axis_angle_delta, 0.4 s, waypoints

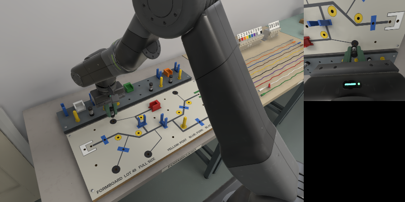R 596 154 54, 0 0 -100, 0 100 0, 16. Base. Camera 100 306 591, 60 -41 -69, -55 -83 2

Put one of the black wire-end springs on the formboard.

position: -0.1 0.2 -1.1; rotation: 0.97 -0.17 -0.19 0.2; gripper: 0.0
base: 0.0 0.0 0.0
